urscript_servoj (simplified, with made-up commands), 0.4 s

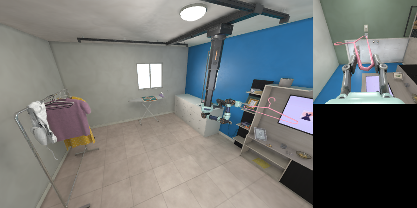R joints 49 96 91 -2 -97 -90, 373 -446 1438, 63 -78 0, 0 0 -100, 44. Torso joints 20. Base. Camera -252 -1892 1938, -32 88 -36, 94 34 -2
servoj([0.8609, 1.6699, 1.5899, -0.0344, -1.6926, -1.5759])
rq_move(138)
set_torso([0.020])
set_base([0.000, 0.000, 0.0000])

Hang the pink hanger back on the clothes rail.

servoj([0.8558, 1.6672, 1.5938, -0.0404, -1.6891, -1.5746])
rq_move(162)
set_base([-0.104, -0.038, -0.1568])
